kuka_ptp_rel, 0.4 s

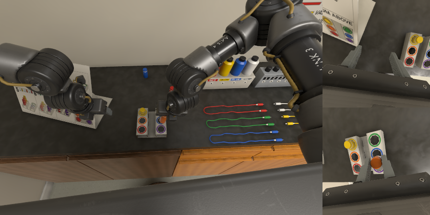R joints 99 10 -118 127 -60 -31 25, 438 -63 110, 34 19 -92, -3 -98 -21, 26. L joints 104 30 -118 133 -67 -24 1, 458 201 147, 34 -5 -94, -15 -99 0, 70. Torso joints 914. Base. Head -7 56. Camera 121 -8 642, 55 -7 -83, -12 -99 0

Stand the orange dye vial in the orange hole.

R: PTP_REL {A1 -2.92, A2 0.79, A3 3.39, A4 -6.43, A5 7.03, A6 3.16, A7 -24.01}
R: GRIP(14.3)
L: PTP_REL {A1 -0.02, A2 0.07, A3 -0.01, A4 -0.02, A5 0.03, A6 -0.02, A7 -0.09}
